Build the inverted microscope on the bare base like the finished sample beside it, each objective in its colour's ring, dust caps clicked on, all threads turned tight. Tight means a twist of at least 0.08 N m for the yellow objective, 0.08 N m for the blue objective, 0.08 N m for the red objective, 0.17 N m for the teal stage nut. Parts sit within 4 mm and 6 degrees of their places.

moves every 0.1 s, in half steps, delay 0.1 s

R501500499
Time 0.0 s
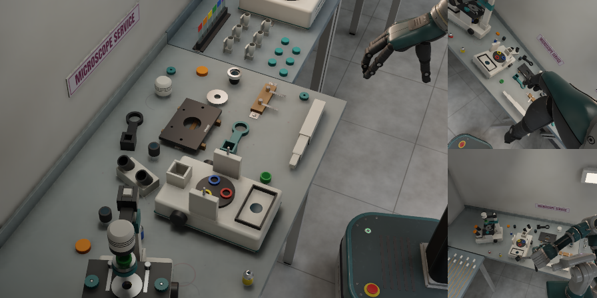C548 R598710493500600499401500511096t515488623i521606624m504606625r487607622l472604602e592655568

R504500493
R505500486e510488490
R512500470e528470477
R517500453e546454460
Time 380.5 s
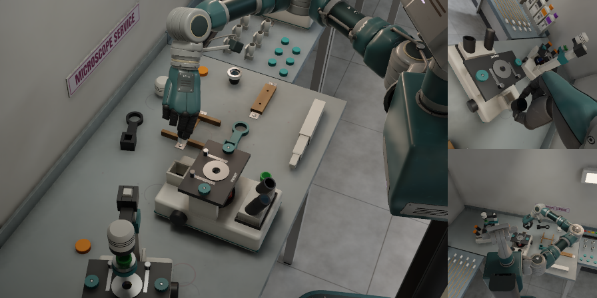C548 R493750491486599501507502400012t515528624i516565625m507545563r490542556l478542551e559709564

R577444433509454508500e481468485
R584450437510452510500e480466481
R589458438513450510500
R593466442517448508500
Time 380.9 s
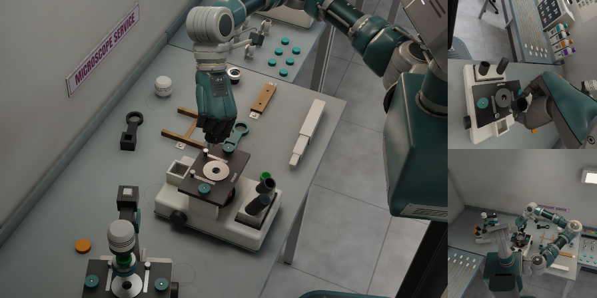C548 R509739478479598502539510409012t515528624i516565625m507545563r490542556l478542551e555703561

R593474448520446508500
R592486455521444506500
R588496462524444506500e460468454
R581506472527446506500e460466449
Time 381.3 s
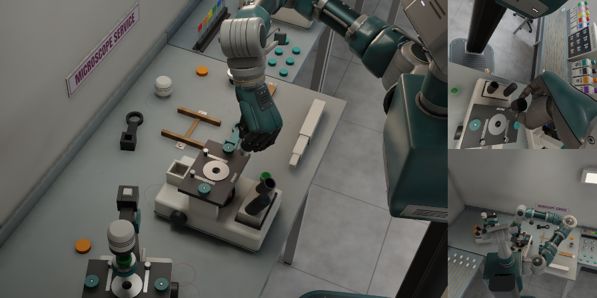C548 R527734467472596506569525432012t515528624i516565625m507545563r490542556l478542551e548697554

R574516479528446505500
R563528488530446501500
R552536494531446499500
R538548500530448498500
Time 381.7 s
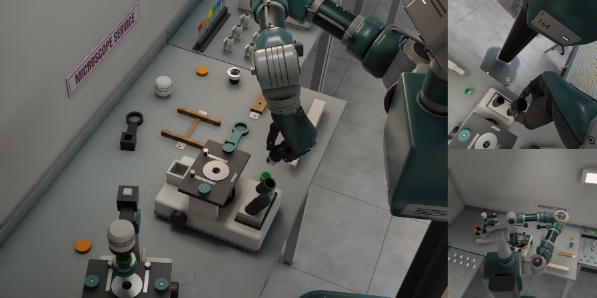C548 R541738464465593514588537470012t515528624i516565625m507545563r490542556l478542551e539692543

R524558504528450496500e464516447
R510566507521458495500e473528458
R499564507515468495500e481534474
R492548506507482496500e493526487
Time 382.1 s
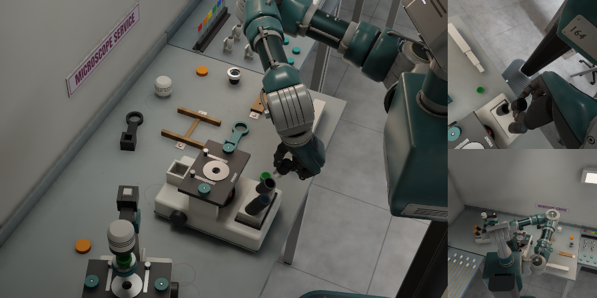C548 R545751465462591518593537506012t515528624i516565625m507545563r490542556l478542551e532695531

R492530503503492497500e498516496
R497514500e500512503
Re500508503
hold
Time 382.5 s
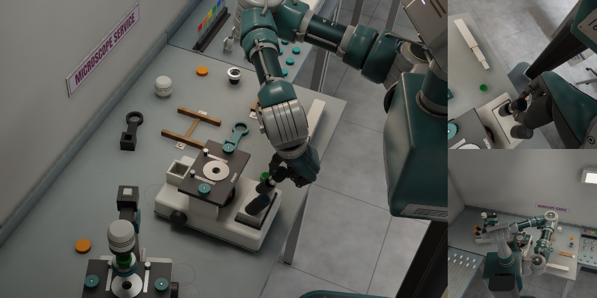C548 R543756466463591518593535513012t515528624i516565625m507545563r490542556l478542551e530699530

hold
R501498499501500501500
R499502499
R497506500500500503500
R497510500
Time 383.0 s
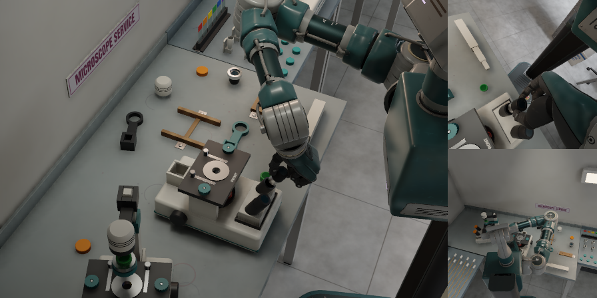C548 R543757466462591518592536513012t515528624i516565625m507545563r490542556l478542551e530699530

R499508501
R497506500
R499504499
R500506497
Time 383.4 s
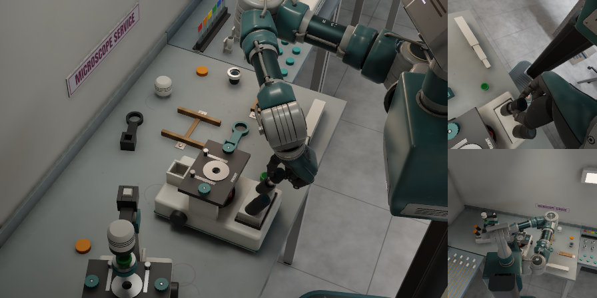C548 R542758467461590518592537513012t515528624i516565625m507545563r490542556l478542551e531700531

R500506497
R499506499
R500506500
R499508501
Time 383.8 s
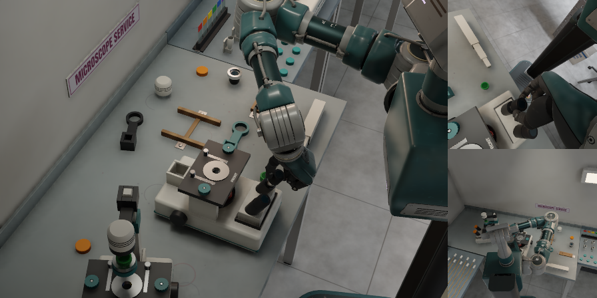C548 R542760467461590518592537513012t515528624i516565625m507545563r490542556l478542551e530701531

R497508500
R497508500
R499508499
R499508499
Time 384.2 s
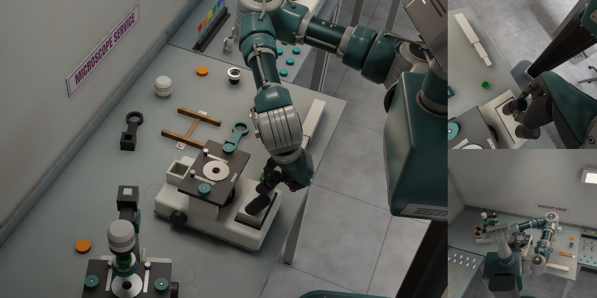C548 R541761467461590518592537513012t515528624i516565625m507545563r490542556l478542551e531702531

R499508499
R499508499
R497508500
hold
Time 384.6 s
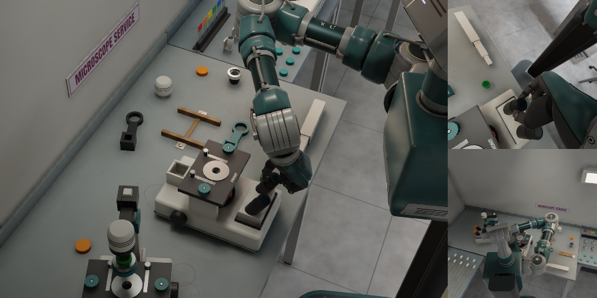C548 R540763468461590518592537513012t515528624i516565625m507545563r490542556l478542551e531703531

R501500499
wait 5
Rt503515496i502486496r500501499
Rt501507498i500494498
Rt499500500i500501500r500499500
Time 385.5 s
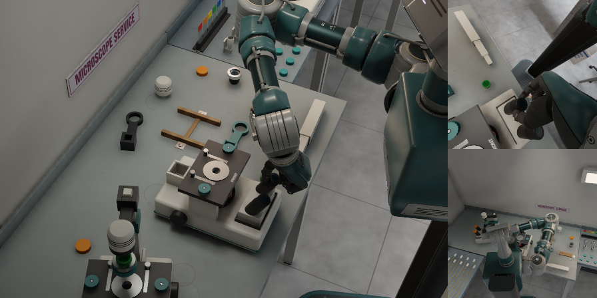C548 R540764468461590518592537513012t516528624i516565625m507545563r490542556l478542551e531704532

Rt499499500r500499500
Rt500498500i501501500
Rt500498500i500501500
Rt500497500i500502500
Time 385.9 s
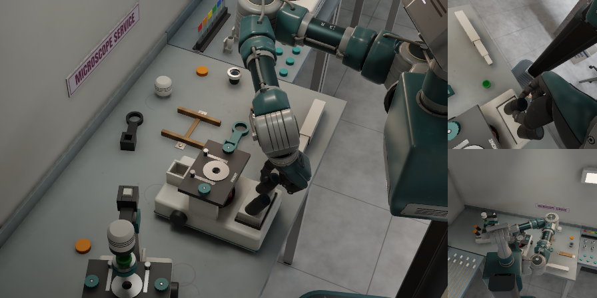C548 R540764468461590518592537513015t515526624i516567625m507545563r490542556l478542551e531704532

Rt500498500
R503498497m500500501r500500501
R504492496t500496500i500504500m500499505r500500503l500500503
R508484494t500499500i499502500m500500506r500499504l501498505
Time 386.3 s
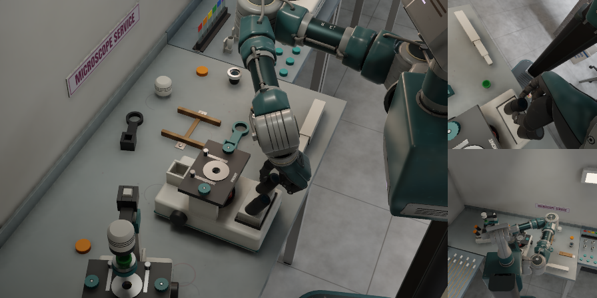C548 R540764468461590518592537513018t515524624i516569625m507545564r490542557l478542551e531704532

R515466492t500494500i499506500m500500506r500499507l501498506
R521448489500504500500t500494500i499506500m500499505r500499505
R519432488493516502500i500505500m500499504r500500504
R510422487483534500500m500499503l500500501
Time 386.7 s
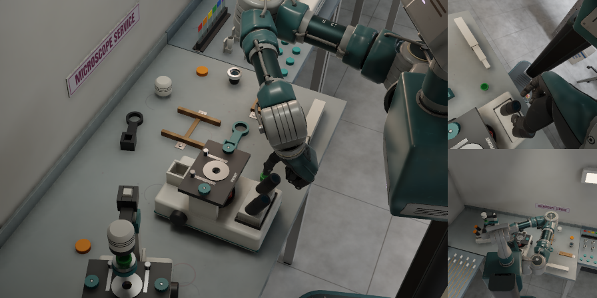C548 R543756466462591518592537511027t515518624i515576625m507544571r490540564l479540558e531700530

R493424490477548501500r500500502l500500501
R476434491476556499500e534478551
R454448487476558499500l500499501e531488546
R436454486477558498500m500500501e528494543
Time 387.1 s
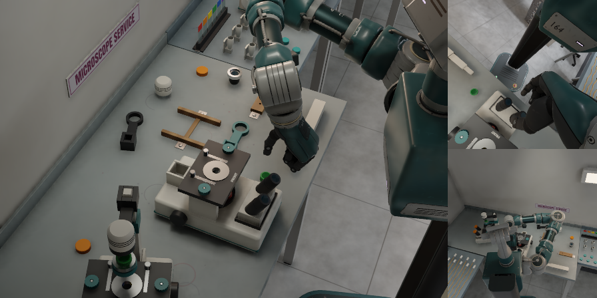C548 R541741465467593516590536474029t515516624i515577625m507543574r490540566l478540559e536694538

R418464485477558498500e521502531
R403472483477558498500l501500500e513506521
R393484482480556498500e503514508
R389494481483554498500e496516499
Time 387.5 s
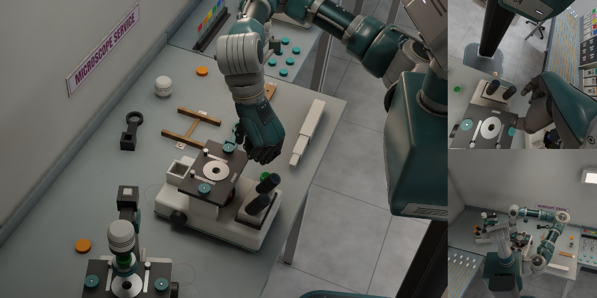C548 R523734462475596512571527435029t515516624i515577625m507543574r490540566l479539559e540694544

R388504479484550499500e490516490
R388512479487548499500e485516483
R389522478487546499500e482518478
R390528476489544498500e479522472
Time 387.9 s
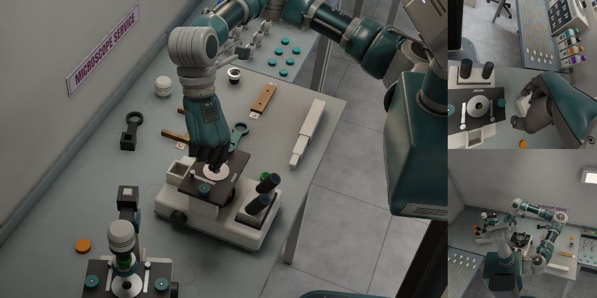C548 R500735459481598510544517412029t515516624i515577625m507543574r490540566l479539559e538697542

R392534478489544498500e476524467
R395540478490544499500e473522458
R399548476491544497500e475526457
R400552475491544497500e473528450
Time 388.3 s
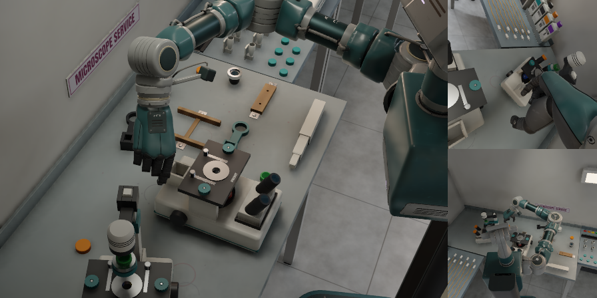C548 R478742455487599507514509401029t515516624i515577625m507543574r490540566l479539559e533701535

R404558473491544497500
R407568473493546496500
R413572473493548496500
R419580473493550496500
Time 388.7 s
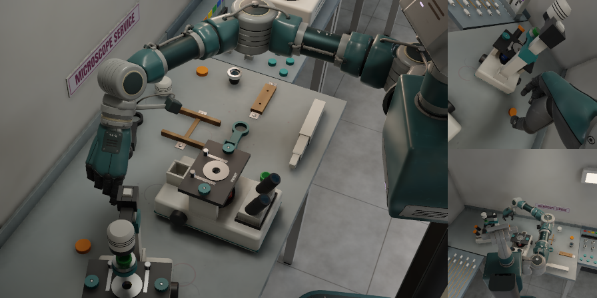C548 R458754451493600504482503402029t515516624i515577625m507543574r490540566l479539559e528707525

R428586474494552495500e483534437
R437592474496554493500e487534432
R451588476497548494500
R468582481497536497500
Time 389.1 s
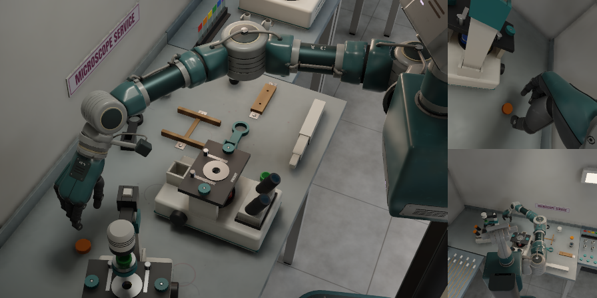C548 R443771447499600501448501415029t515516624i515577625m507543574r490540566l479539559e524714513

R484562488500520500500
R494542492500510500500
R500520494
hold
